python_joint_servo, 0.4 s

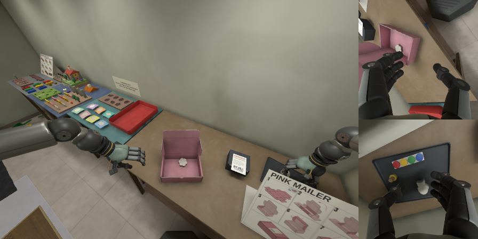R joints 94 84 -113 86 -71 2 50, 407 -602 106, 0 1 -100, 74 67 0, 54, tips 0 -37 145, 23 34 146, 0 35 146, -23 34 147. L joints 100 72 -112 126 -51 8 66, 432 208 197, 9 -49 -87, -18 85 -50, 65, tips 0 42 145, 23 -40 146, 0 -40 146, -23 -41 146. Torso joints 803. Base. Head 0 41. Camera 138 -1 737, 75 0 -66, 0 -100 0
right.servo_j([1.641, 1.459, -1.977, 1.500, -1.231, 0.036, 0.879])
right.gripper.move(0.054)
right.move_thumb(0.000, -0.037, 0.145)
right.move_index(0.023, 0.034, 0.146)
right.move_middle(0.000, 0.035, 0.146)
right.move_ring(-0.023, 0.034, 0.147)
left.servo_j([1.745, 1.261, -1.955, 2.202, -0.893, 0.145, 1.145])
left.gripper.move(0.065)
left.move_thumb(0.000, 0.042, 0.145)
left.move_index(0.023, -0.040, 0.146)
left.move_middle(0.000, -0.040, 0.146)
left.move_ring(-0.023, -0.041, 0.146)
torso.move(0.803)
base.move(0.000, 0.000, 0.000)
head.move(0.000, 0.722)

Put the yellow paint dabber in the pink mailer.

right.servo_j([1.573, 1.516, -1.969, 1.270, -1.190, 0.117, 0.785])
right.move_index(0.023, 0.035, 0.146)
right.move_ring(-0.023, 0.035, 0.147)
left.servo_j([1.744, 1.260, -1.955, 2.200, -0.893, 0.146, 1.145])
left.move_middle(0.000, -0.041, 0.146)
head.move(0.000, 0.724)
